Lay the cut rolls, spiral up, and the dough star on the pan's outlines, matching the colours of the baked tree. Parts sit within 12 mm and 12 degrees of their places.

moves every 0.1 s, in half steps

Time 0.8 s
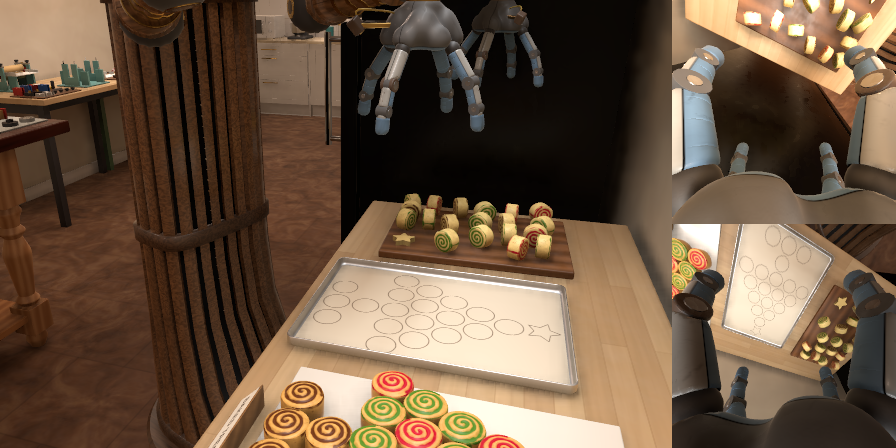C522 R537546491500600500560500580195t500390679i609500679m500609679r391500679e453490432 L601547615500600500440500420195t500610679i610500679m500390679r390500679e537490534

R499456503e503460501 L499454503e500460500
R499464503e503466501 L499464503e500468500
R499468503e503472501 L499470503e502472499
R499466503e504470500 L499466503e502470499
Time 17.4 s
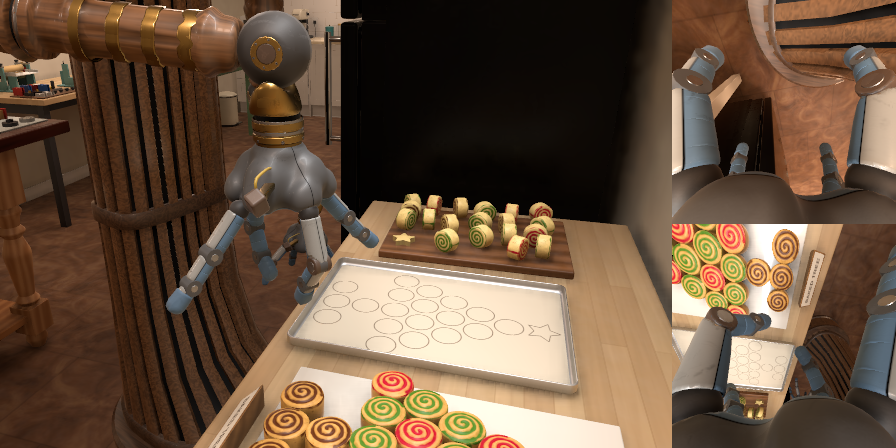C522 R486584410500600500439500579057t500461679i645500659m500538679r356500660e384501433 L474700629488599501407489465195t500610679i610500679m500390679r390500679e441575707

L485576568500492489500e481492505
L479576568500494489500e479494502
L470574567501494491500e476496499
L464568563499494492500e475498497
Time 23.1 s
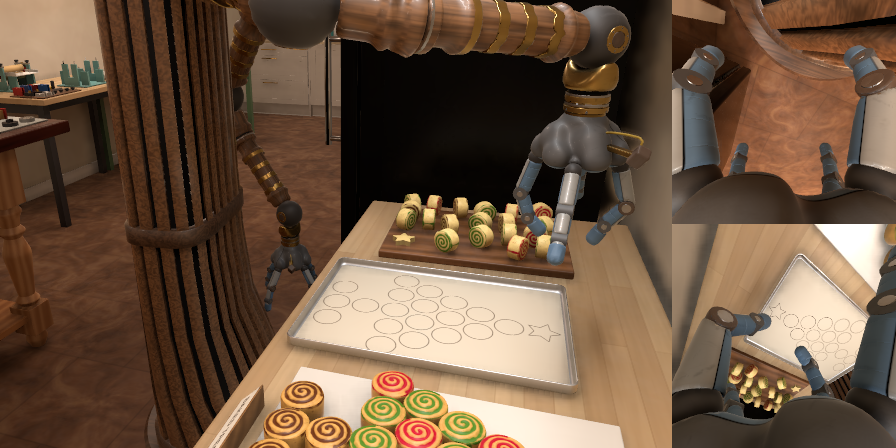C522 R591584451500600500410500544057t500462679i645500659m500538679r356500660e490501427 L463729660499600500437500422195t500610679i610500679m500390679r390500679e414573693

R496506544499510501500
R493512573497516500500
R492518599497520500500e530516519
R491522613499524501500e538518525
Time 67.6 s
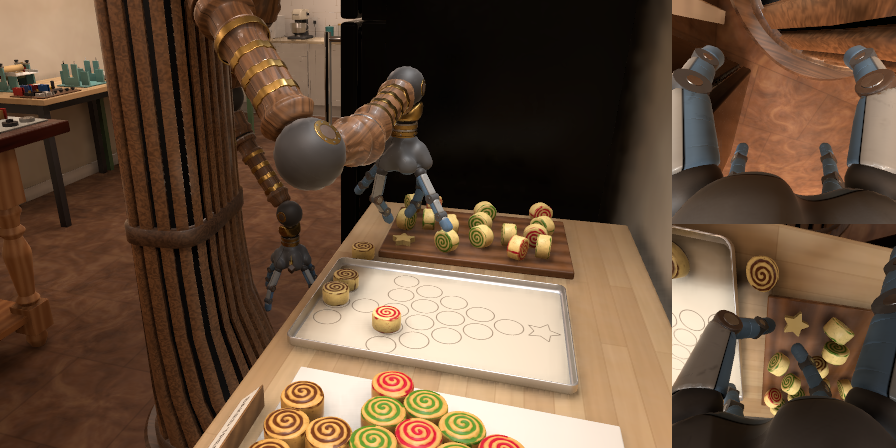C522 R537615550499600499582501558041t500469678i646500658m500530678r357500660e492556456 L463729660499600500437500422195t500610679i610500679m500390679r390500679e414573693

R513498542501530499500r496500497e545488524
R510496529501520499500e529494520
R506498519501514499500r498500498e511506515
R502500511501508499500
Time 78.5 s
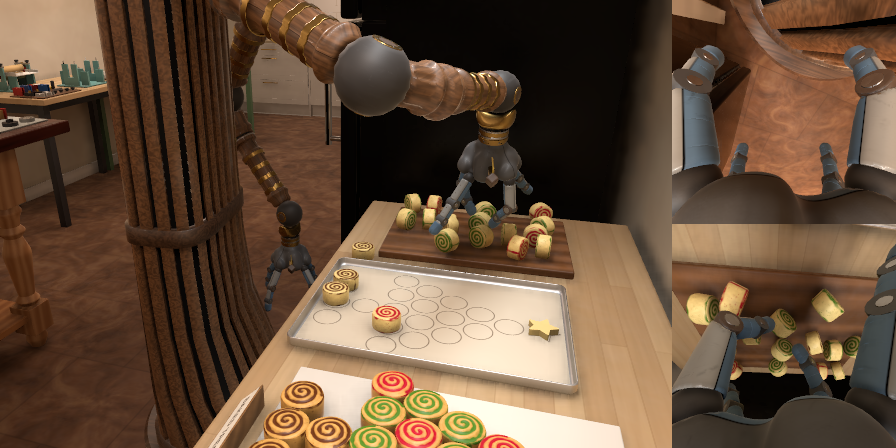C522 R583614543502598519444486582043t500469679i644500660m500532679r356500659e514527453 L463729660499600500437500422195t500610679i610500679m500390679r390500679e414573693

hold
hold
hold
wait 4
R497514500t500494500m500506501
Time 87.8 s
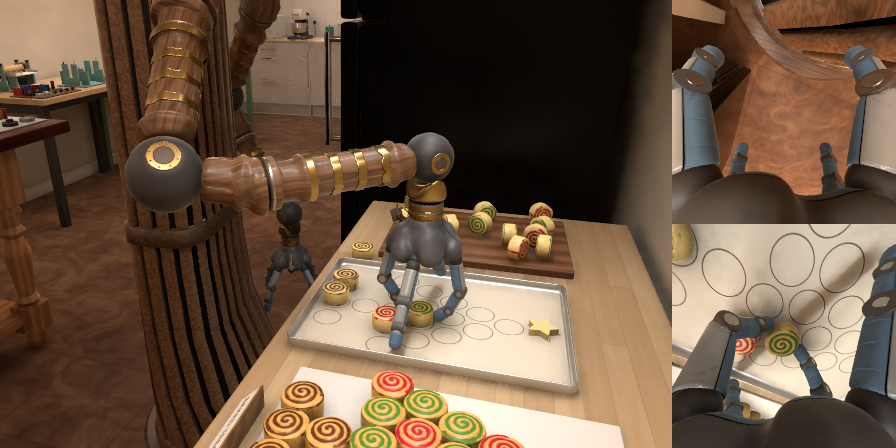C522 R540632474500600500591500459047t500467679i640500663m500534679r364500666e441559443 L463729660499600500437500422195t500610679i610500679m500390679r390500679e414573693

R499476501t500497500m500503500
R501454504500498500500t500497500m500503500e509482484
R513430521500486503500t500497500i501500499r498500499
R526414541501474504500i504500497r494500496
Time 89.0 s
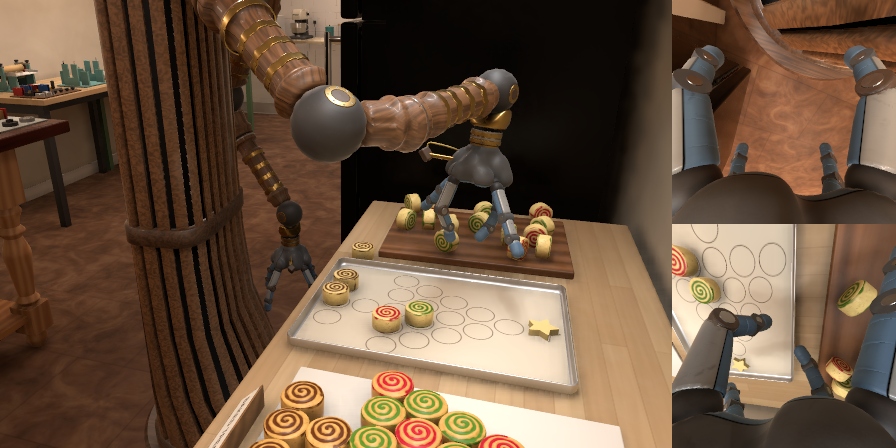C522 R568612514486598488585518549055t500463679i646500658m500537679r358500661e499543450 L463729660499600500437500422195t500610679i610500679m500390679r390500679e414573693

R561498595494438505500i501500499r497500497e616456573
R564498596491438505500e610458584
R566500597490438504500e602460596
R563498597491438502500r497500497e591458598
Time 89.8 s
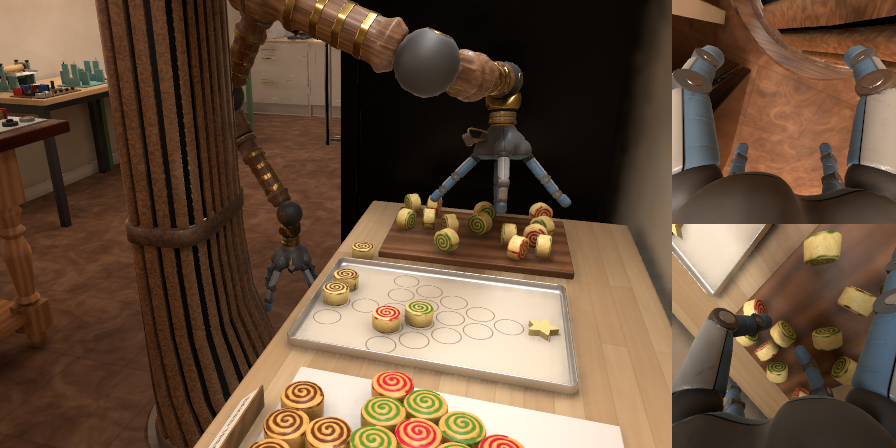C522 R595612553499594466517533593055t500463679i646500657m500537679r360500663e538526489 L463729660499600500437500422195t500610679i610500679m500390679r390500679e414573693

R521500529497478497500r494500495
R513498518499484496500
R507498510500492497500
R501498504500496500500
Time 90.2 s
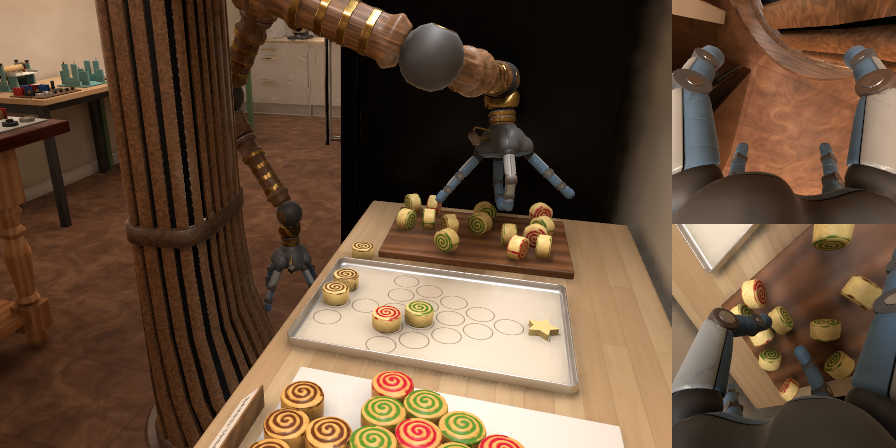C522 R598612556504594465508534594055t500463679i646500657m500537679r355500658e541524494 L463729660499600500437500422195t500610679i610500679m500390679r390500679e414573693

hold
R497500497
hold
hold
hold
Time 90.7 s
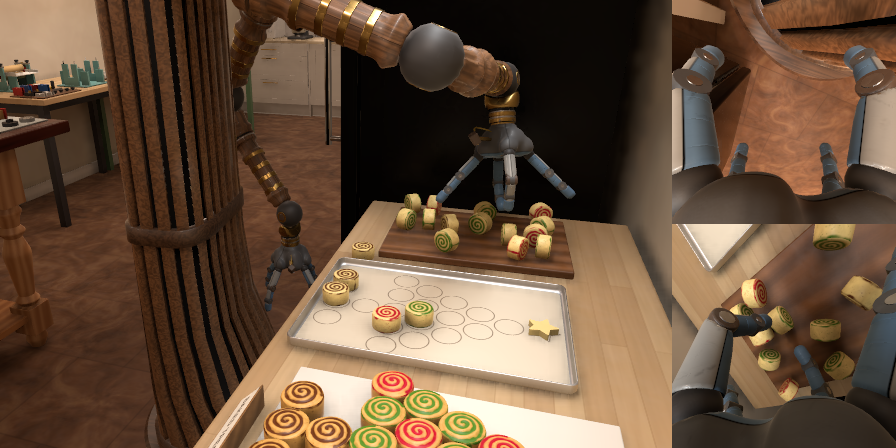C522 R598612556504594465507534594055t500463679i646500657m500537679r354500658e541524495 L463729660499600500437500422195t500610679i610500679m500390679r390500679e414573693

hold
hold
R496498496
hold
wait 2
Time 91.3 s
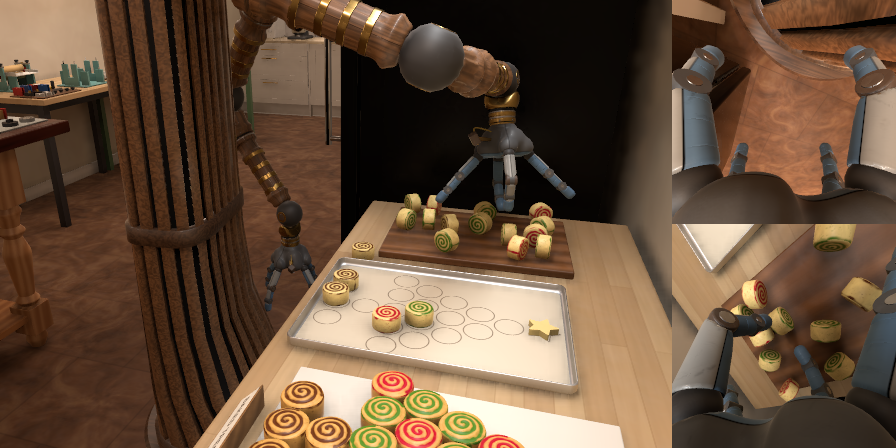C522 R598612556504594465507534594055t500463679i646500657m500537679r354500658e541525494 L463729660499600500437500422195t500610679i610500679m500390679r390500679e414573693

R499516493501502499500t500498500m500502500
R499534484501504499500e496512498
R500548479500504500500m500501500
R500552476
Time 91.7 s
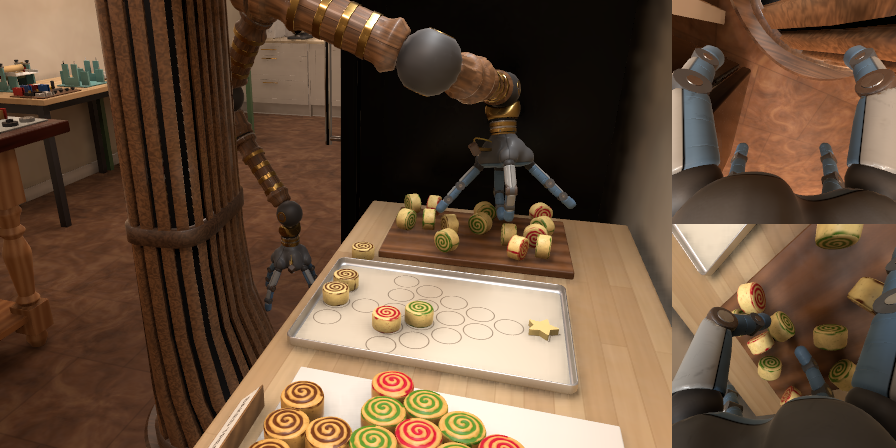C522 R598619553503594466509534594058t500461679i646500657m500539679r354500658e540527494 L463729660499600500437500422195t500610679i610500679m500390679r390500679e414573693

R498546480
R498532486
R499520490
R497510494
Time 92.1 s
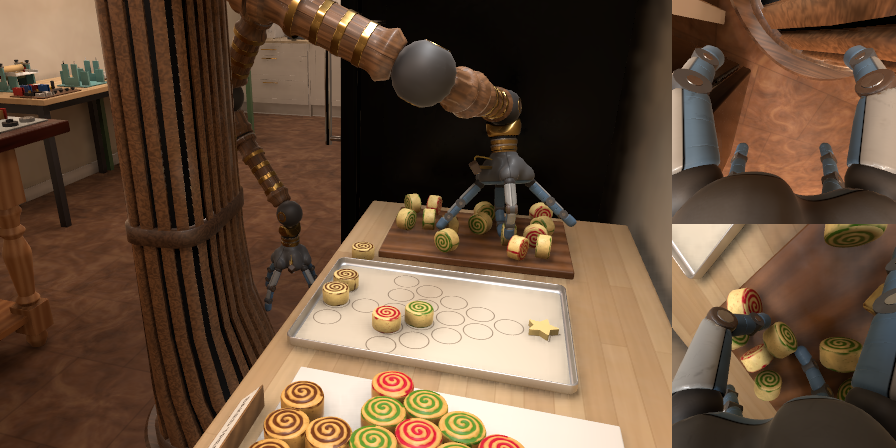C522 R599627550503594465510534594058t500461679i646500657m500539679r354500658e538531494 L463729660499600500437500422195t500610679i610500679m500390679r390500679e414573693

R497502497
hold
hold
Rt500504500m500496500
Rt500506500m500494500
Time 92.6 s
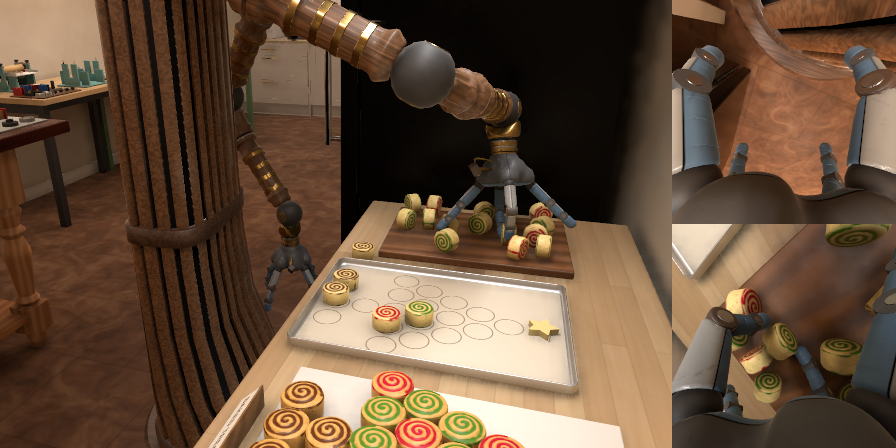C522 R599628550503594466510534594057t500462679i646500657m500538679r354500658e538531494 L463729660499600500437500422195t500610679i610500679m500390679r390500679e414573693

Rt500506500
Rt500506500m500494500
Rt500503499i499500501m500496499
Rt500504498i496500504m500494497r503500502
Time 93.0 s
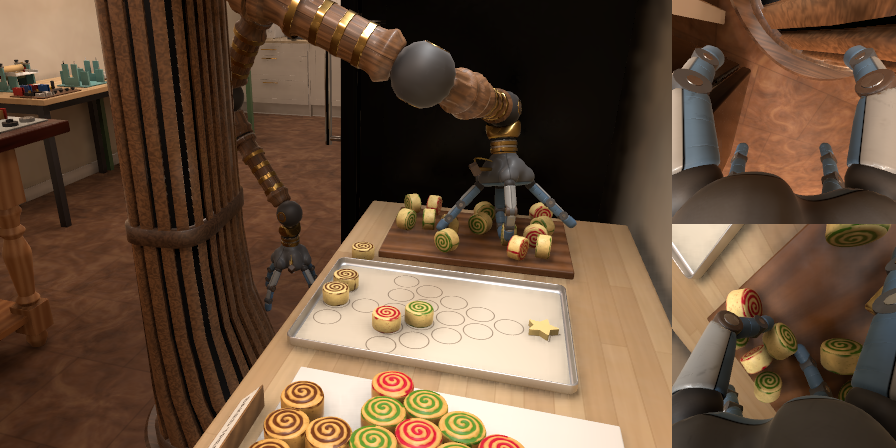C522 R599627550503594466510534594048t500467680i646500658m500534680r354500658e538531494 L463729660499600500437500422195t500610679i610500679m500390679r390500679e414573693

Ri494500505r505500504
R497492500i494500505r505500504
R499484501i496500503r508500506
R499478501
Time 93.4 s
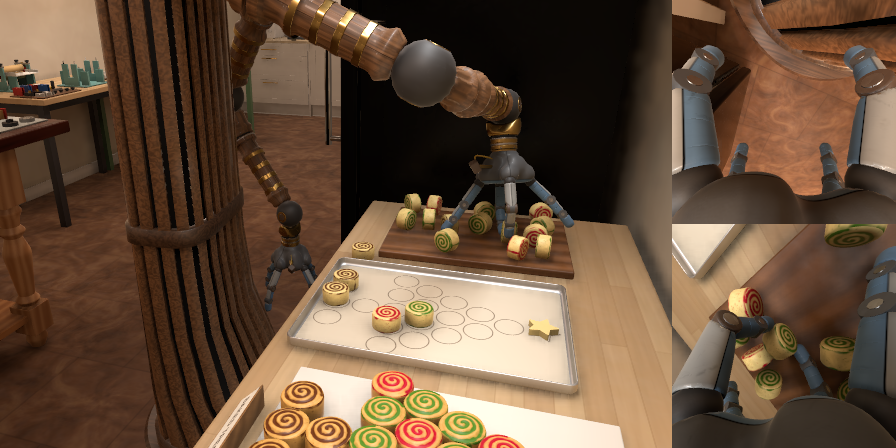C522 R599626550503594466510534594047t500467679i636500666m500533679r362500664e538531493 L463729660499600500437500422195t500610679i610500679m500390679r390500679e414573693

R497476503i502500499r507500505
R497482500
Rr503500502
hold
Ri499500501m500496499r502500501
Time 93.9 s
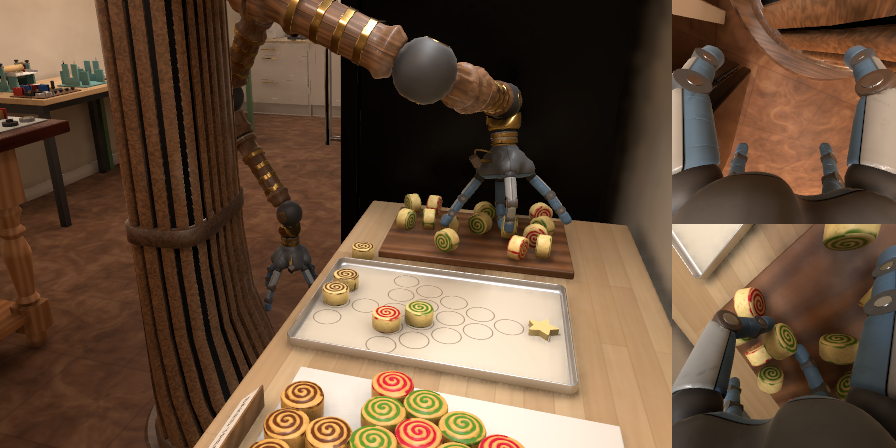C522 R599623551503594466510534594046t500467679i638500665m500533679r367500668e538530493 L463729660499600500437500422195t500610679i610500679m500390679r390500679e414573693

R497496500
R497478500500502500500i499500501m500497499e504488499
R495460497501510499500t500502499i501500499r499500499e505480490
R482454492507534499500r498500499e494492476
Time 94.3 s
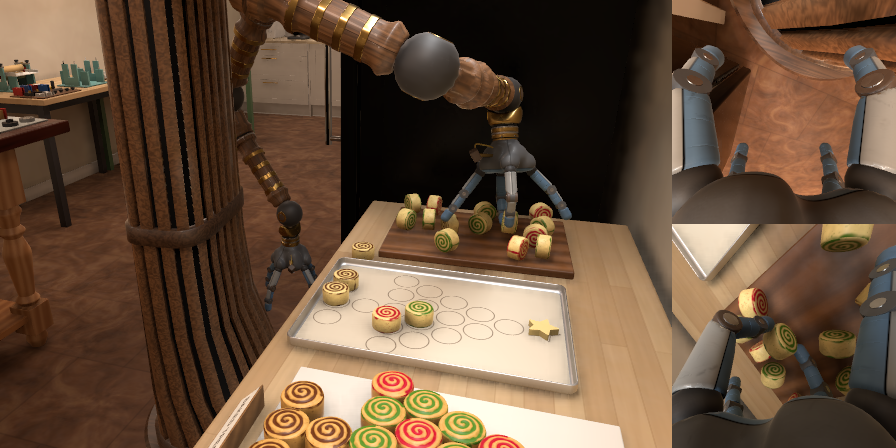C522 R598619551502594466513534593046t500467679i637500665m500533679r369500668e539527492 L463729660499600500437500422195t500610679i610500679m500390679r390500679e414573693

R468458486514560498500i502500498e481514464
R461470481517572498500r498500499e467530454
R459482478517578495500e457540452
R459492478515580492500r499500499e449546449
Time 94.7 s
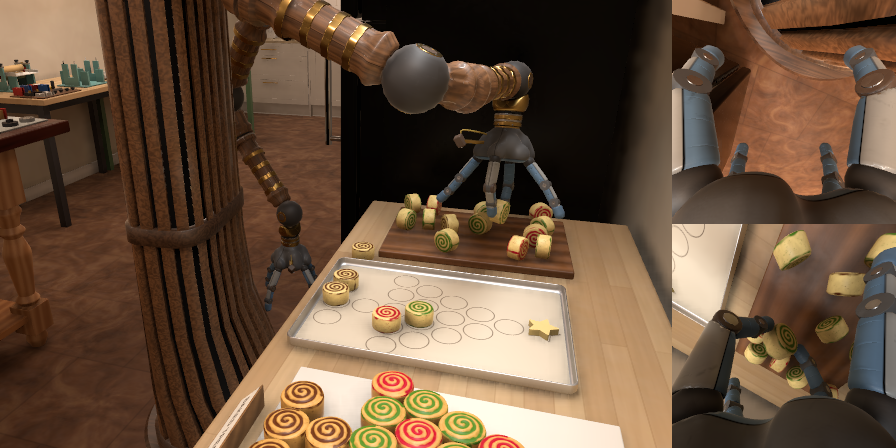C522 R590612548491597479560522577046t500467679i635500667m500533679r366500667e532533481 L463729660499600500437500422195t500610679i610500679m500390679r390500679e414573693

R457498479515578489500e440554449
R457502479513576488500e431560449
R456504475512578486500e425560455
R457510466509578486500
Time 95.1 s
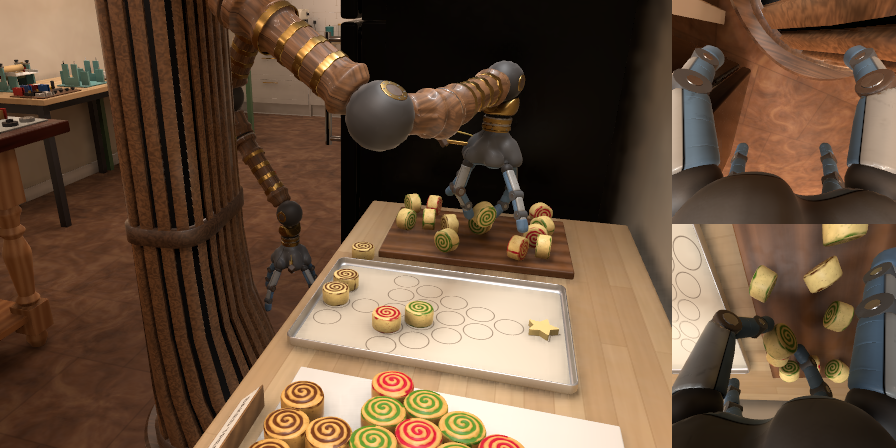C522 R581612543493600495595508530046t500467679i634500667m500533679r366500666e516546470 L463729660499600500437500422195t500610679i610500679m500390679r390500679e414573693

R457522455506572486500
R467542436502548490500
R480556421500520494500e431526462
R490550423500506500500
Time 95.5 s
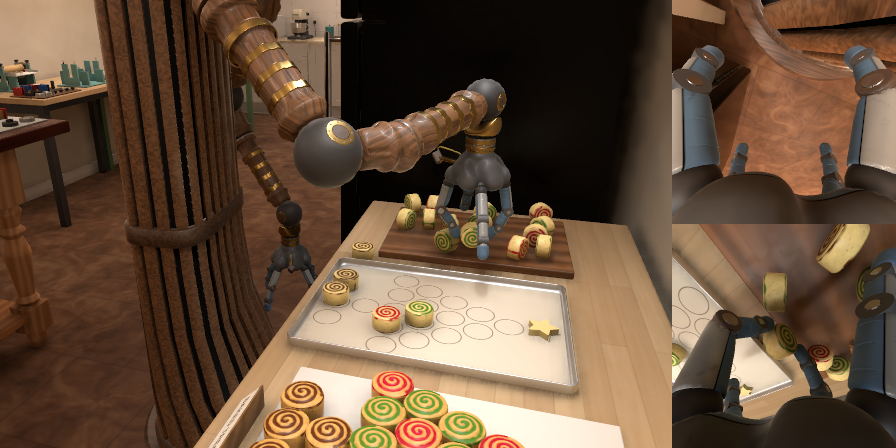C522 R575621530501600500600499493046t500467679i634500667m500533679r366500666e497557461 L463729660499600500437500422195t500610679i610500679m500390679r390500679e414573693

R494538433
R495530443
R494522449
R493506444499500499500e476490473
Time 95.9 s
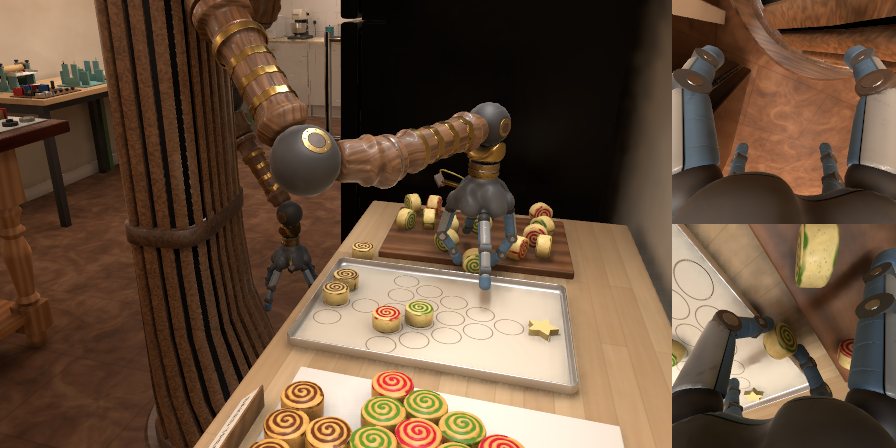C522 R574629517499600500600501492046t500467679i634500667m500533679r366500666e489558457 L463729660499600500437500422195t500610679i610500679m500390679r390500679e414573693

R492488440
R479466438
R461452441500498500500
R428464447
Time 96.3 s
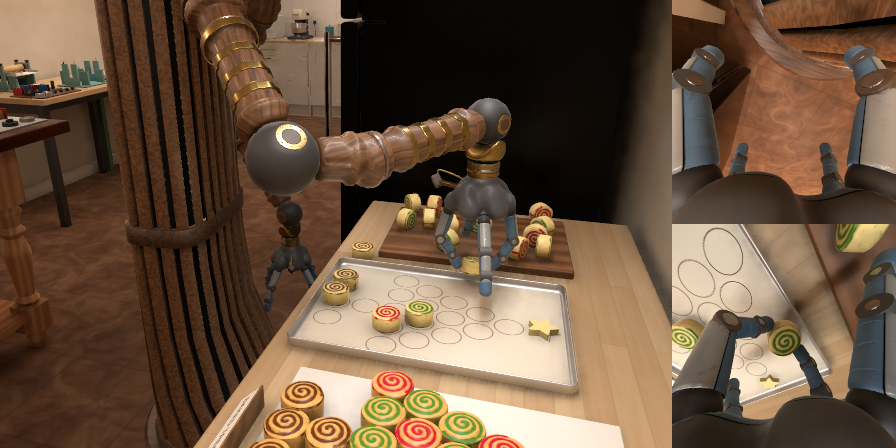C522 R569623503501600500600499493046t500467679i634500667m500533679r366500666e480555448 L463729660499600500437500422195t500610679i610500679m500390679r390500679e414573693

R396486450499498501500e402496456
R384496454499496501500e389494460
R382500453e383492465
R388508456500498503500e385490471
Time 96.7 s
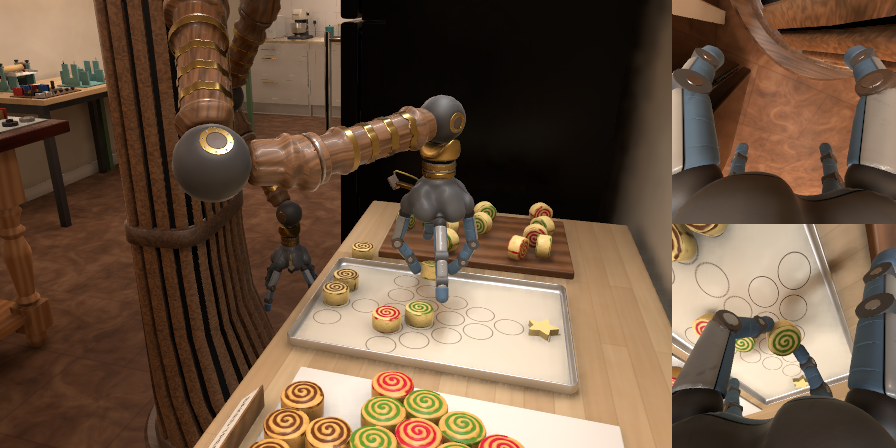C522 R545621492501600499600499495046t500467679i634500667m500533679r366500666e455554440 L463729660499600500437500422195t500610679i610500679m500390679r390500679e414573693

R399516462500496503500e396486480
R433530477
R465542488
R486542488
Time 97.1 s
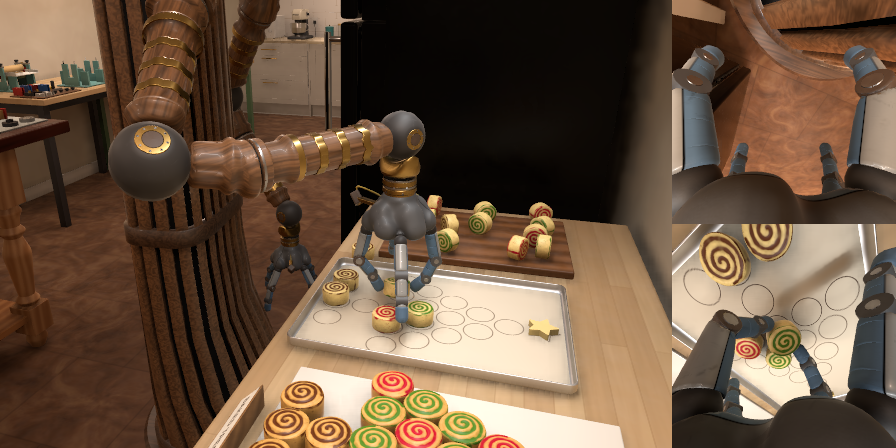C522 R530628486501600500600499497046t500467679i634500667m500533679r366500666e438553438 L463729660499600500437500422195t500610679i610500679m500390679r390500679e414573693

R498530486
R499518487
R498510491
R497504497
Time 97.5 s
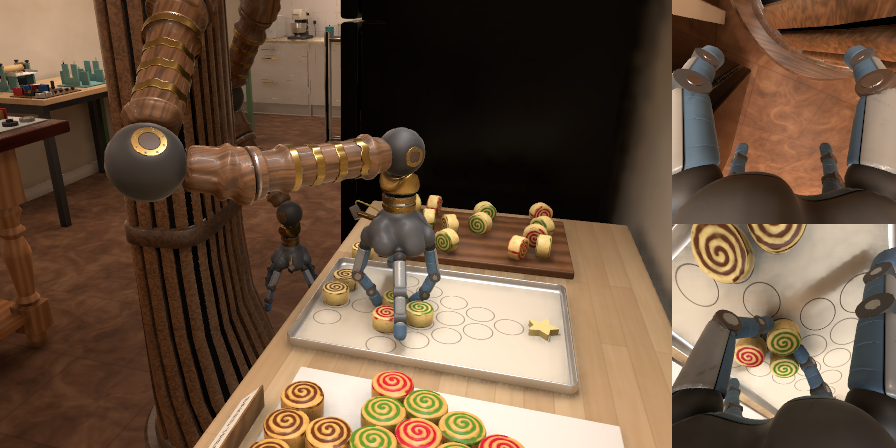C522 R529633483500600500600500497046t500467679i634500667m500533679r366500666e436553438 L463729660499600500437500422195t500610679i610500679m500390679r390500679e414573693

hold
hold
R499498501t500501500i503500498m500499500
Rt500499500i501500500m500499500
R499496501m500501500
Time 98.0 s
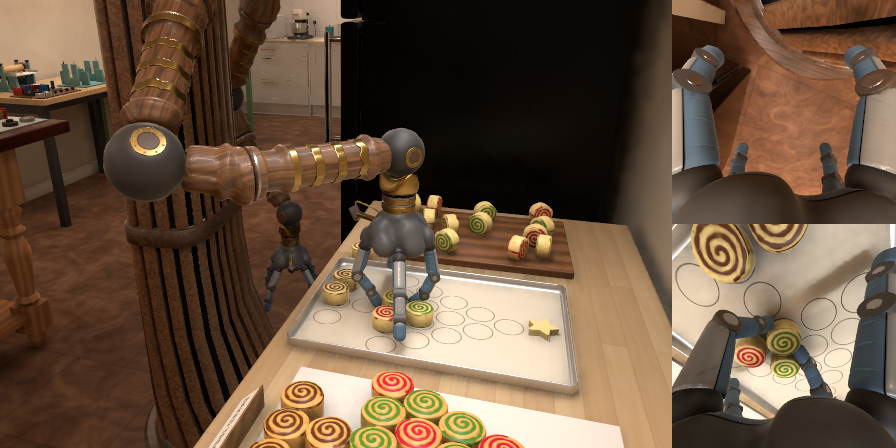C522 R529633483500600499600500496047t500467679i635500667m500533679r366500666e436553438 L463729660499600500437500422195t500610679i610500679m500390679r390500679e414573693

R499492501t500498500m500502500
R500476503t500498500i498500501m500503500
R503458506t500498500i497500503m500503500
R517434519m500501500
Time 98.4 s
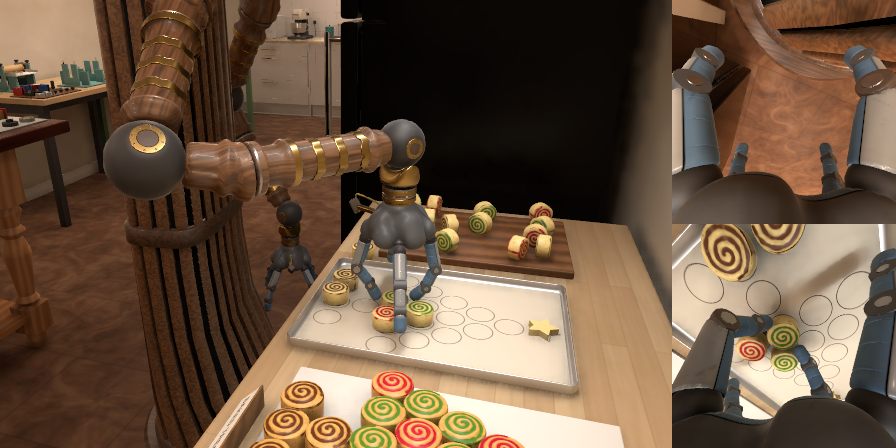C522 R529628483500600499600500497052t500464679i633500668m500536679r366500666e437552437 L463729660499600500437500422195t500610679i610500679m500390679r390500679e414573693

R536420540501498499500t500499500i506500496m500501500r494500496
R557436564i511500492r492500494
R575462581500498497500i511500491r491500493e611512519
R583484589499496496500r494500495
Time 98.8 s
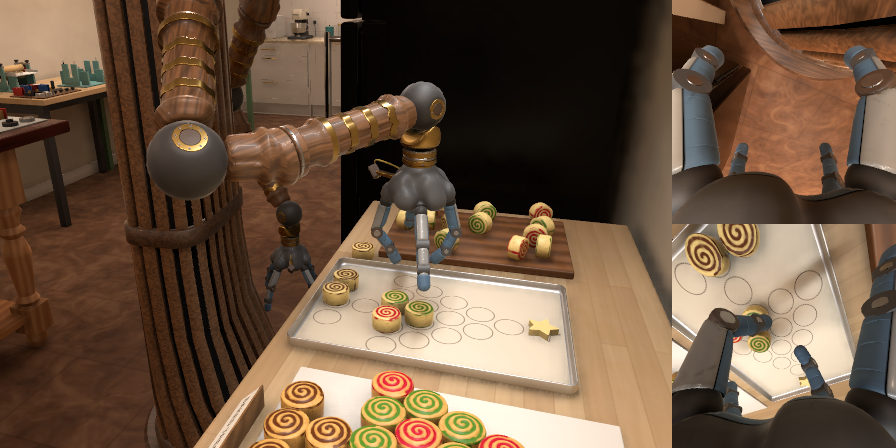C522 R542614495502600500600498498054t500463679i640500663m500537679r359500661e454553438 L463729660499600500437500422195t500610679i610500679m500390679r390500679e414574693

R586494592499496496500i505500496r496500497
R583498592499496496500i505500496r497500498
R581500591500496494500e605508551
R581500591502496493500i503500497e599502554
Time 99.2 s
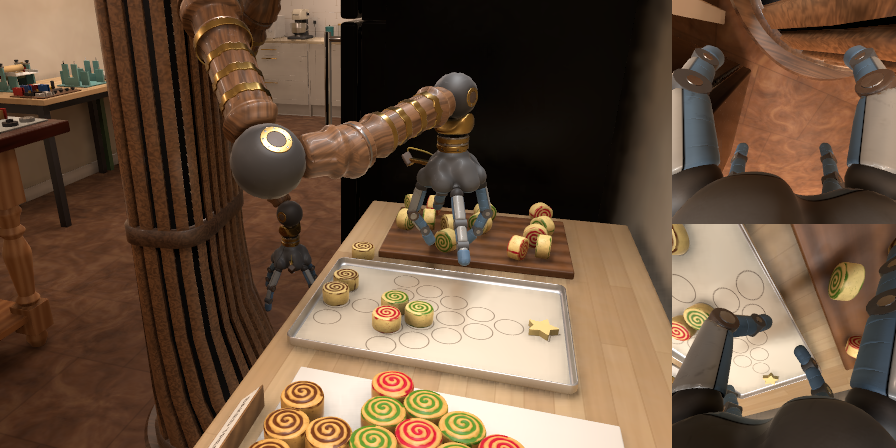C522 R561614515503600499600497501054t500463679i644500659m500537679r354500657e480556449 L463729660499600500437500422195t500610679i610500679m500390679r390500679e414574693

R583498589502496493500e597498558
R583498589500496494500e596494562
R583500589500496494500i503500497e591488566
R583500589502496493500e586484568
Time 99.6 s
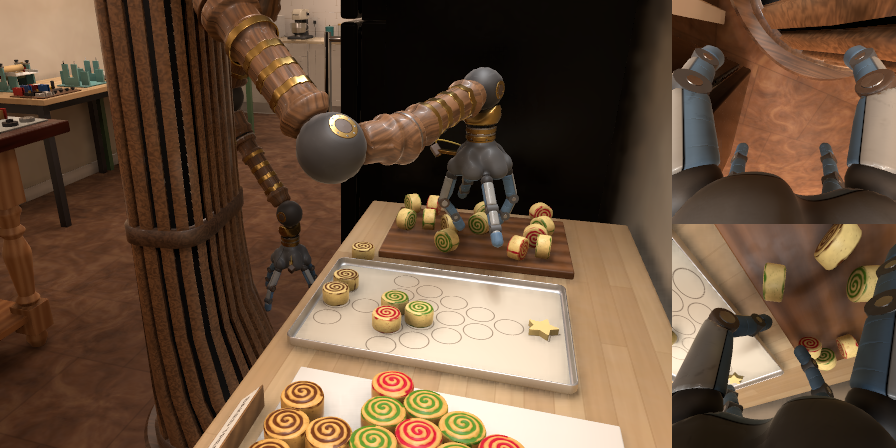C522 R580614535506600500600494504054t500463679i643500660m500537679r354500658e502554463 L463729660499600500437500422195t500610679i610500679m500390679r390500679e414573693

R583498589502496493500i504500496e583482571
R582498588502496493500e581478575
R584498588502496493500e576474579
R584498588502496493500e570472585
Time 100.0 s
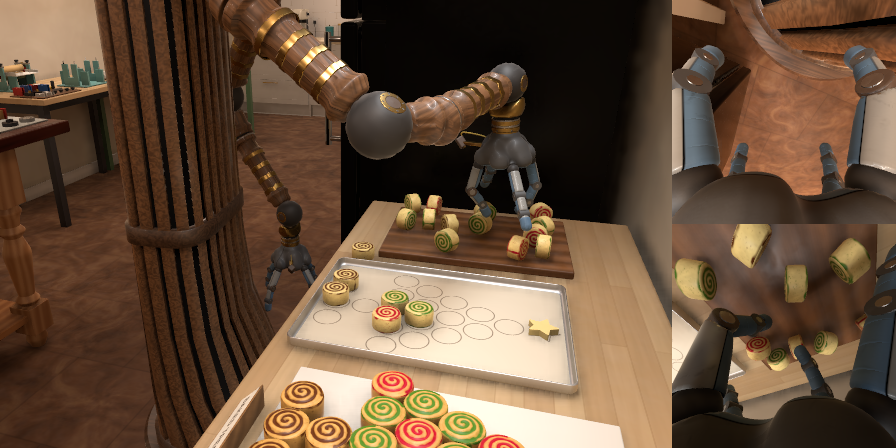C522 R599614555508600500599492506054t500463679i643500660m500537679r354500658e521548480 L463729660499600500437500422195t500610679i610500679m500390679r390500679e414573693

R583498587500496492500e566468589
R579498582e558468588
R574498576502498493500e551468586
R562498563e538472576
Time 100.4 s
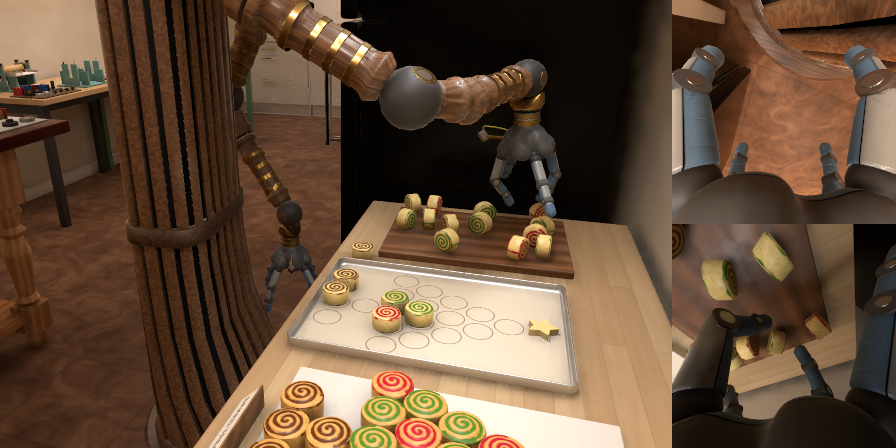C522 R617614574511599501599489508054t500463679i643500660m500537679r354500658e535541501 L463729660499600500437500422195t500610679i610500679m500390679r390500679e414573693

R551498548502498493500e531474564
R539498535e518482551
R527496524502498496500e513486539
R518500514
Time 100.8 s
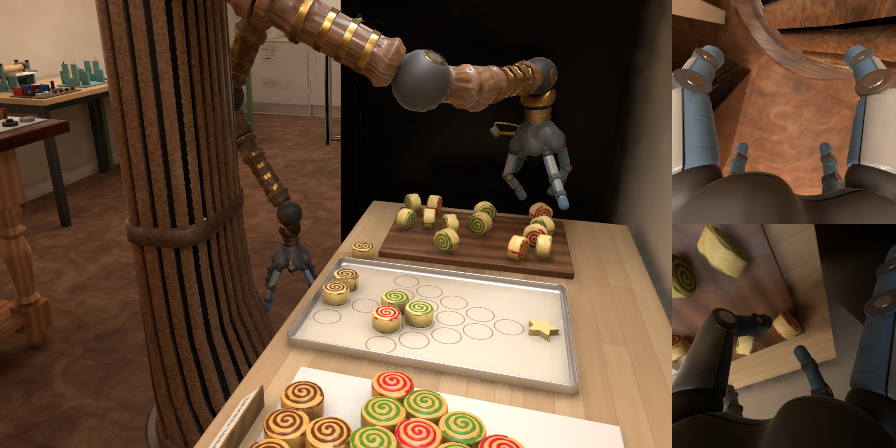C522 R626614584512599501599487510054t500463679i643500660m500537679r354500658e540536513 L463729660499600500437500422195t500610679i610500679m500390679r390500679e414573693

R510500508
hold
hold
hold
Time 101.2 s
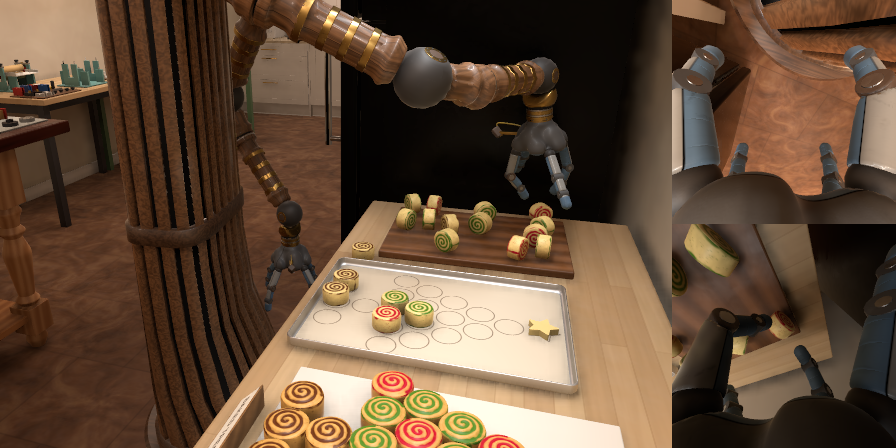C522 R628614585513599502599487510054t500463679i643500660m500537679r354500658e540536515 L463729660499600500437500422195t500610679i610500679m500390679r390500679e414573693

hold
R499498499
hold
R499500496t500498500m500502500
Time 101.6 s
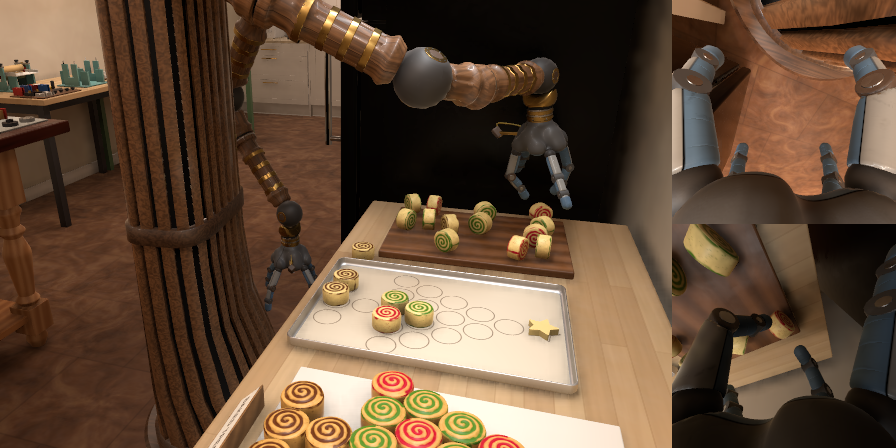C522 R628614585513599502599487510054t500463679i643500660m500537679r354500658e540536515 L463729660499600500437500422195t500610679i610500679m500390679r390500679e414573693

R499510487499500499500
R503524479
R505540482
R506548492
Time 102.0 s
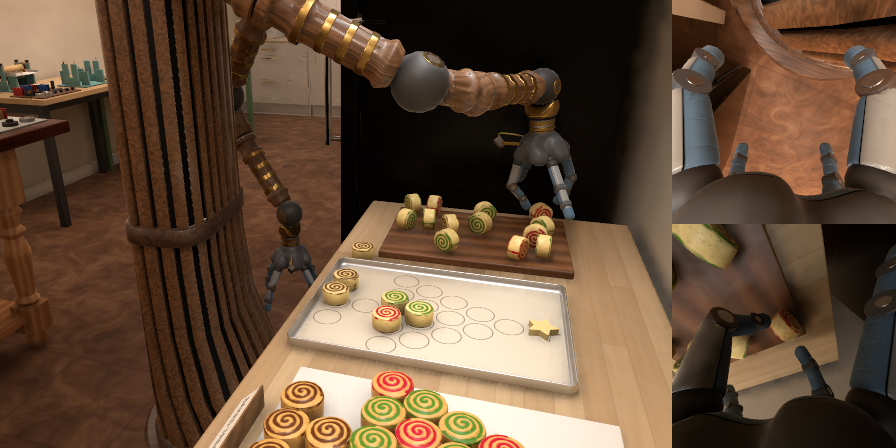C522 R629621582514599501599486510058t500461679i643500660m500539679r354500658e539537515 L463729660499600500437500422195t500610679i610500679m500390679r390500679e414573693

R503542497
R503528497
R500516497
R497508500
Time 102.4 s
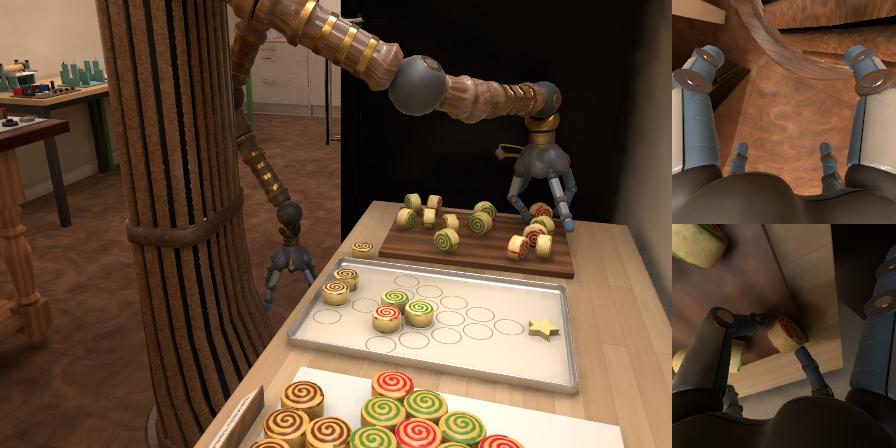C522 R630627582514599501599486510058t500461679i643500660m500539679r354500658e539540518 L463729660499600500437500422195t500610679i610500679m500390679r390500679e414573693

R497502500
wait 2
Rt500506500i503500497m500495500
hold
Rt500506500m500495500
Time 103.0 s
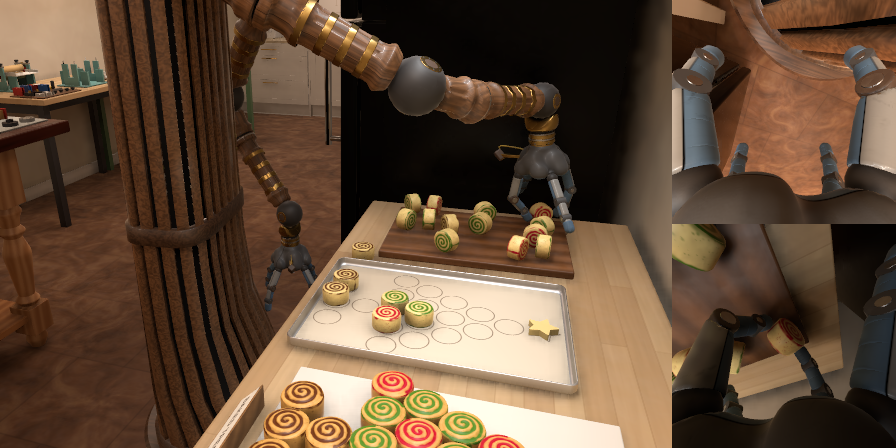C522 R630628582514599501599486510051t500465679i643500660m500536679r354500658e538540518 L463729660499600500437500422195t500610679i610500679m500390679r390500679e414573693

Rt500501500i503500497m500498500
Rt500504498i502500498m500495498r501500501
Ri499500500r504500503
R497494497t500505498i498500501m500493497r505500505
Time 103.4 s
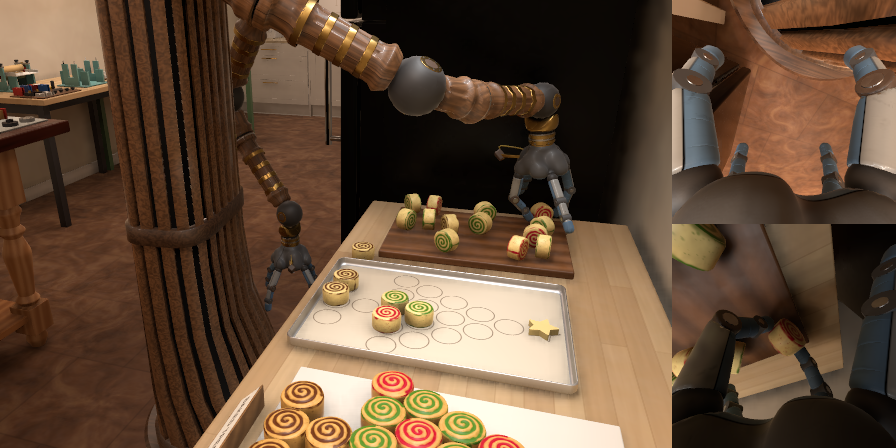C522 R630628582514599501599486510048t500467679i639500663m500535679r357500660e538540518 L463729660499600500437500422195t500610679i610500679m500390679r390500679e414573693

R496486498i499500501m500494498r505500504
R496478498i501500499r507500505
R496474498i502500498r507500505
R496480498r506500505e506488495
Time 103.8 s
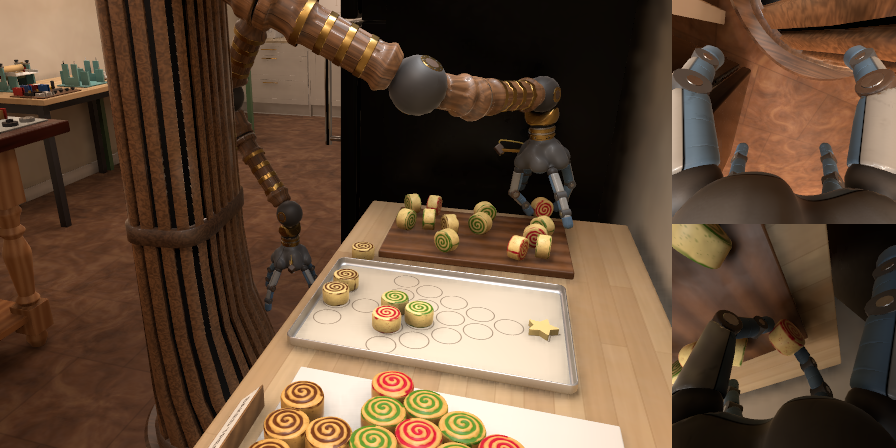C522 R630623582514599501599486510047t500468679i638500665m500534679r364500666e539539517 L463729660499600500437500422195t500610679i610500679m500390679r390500679e414573693

R499490499i497500502r505500503
R499494499i495500503
Ri494500504r501500500
Rr501500500
R497498497
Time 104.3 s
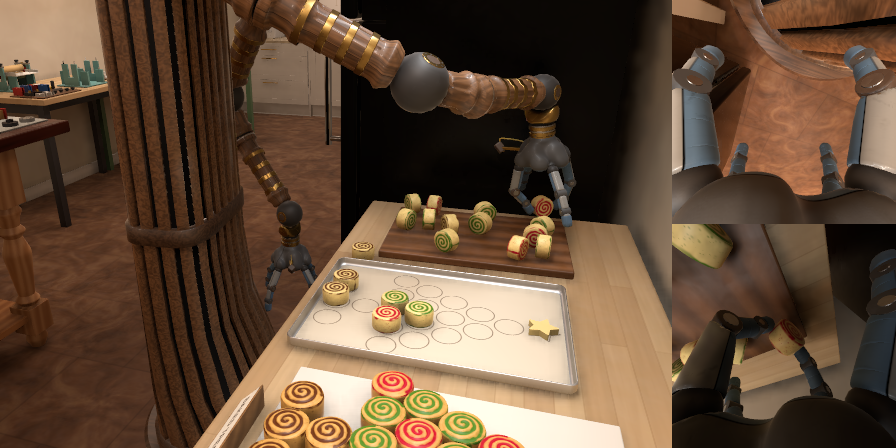C522 R630623582514599501599486510046t500468679i632500668m500534679r368500668e539538516 L463729660499600500437500422195t500610679i610500679m500390679r390500679e414573693

R497494497
R497478497500498500500t500503499r499500500
R493460493500490500500i501500499r498500499
R479454476501466501500m500496499r498500499
